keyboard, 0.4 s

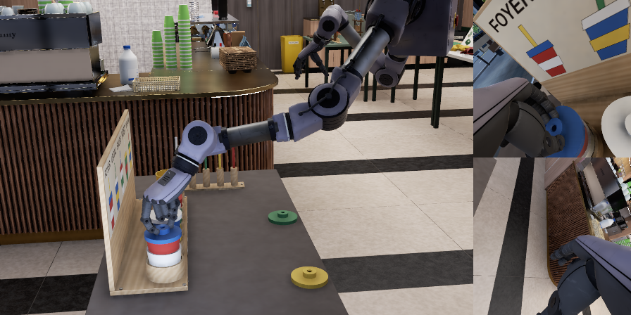R 279 335 2100, 23 95 21, -87 10 49, 96, tips 15 -12 123, 26 105 124, 5 106 125, -16 106 122, -40 102 103. L -185 531 1177, 1 100 0, 82 -1 57, 25, tips 15 -28 124, 22 -67 125, 5 -68 125, -12 -42 56, -28 -39 51. Base. Camera 670, -1 30 95, 100 2 0

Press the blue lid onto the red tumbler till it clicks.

L> d6 f17 w3 x15
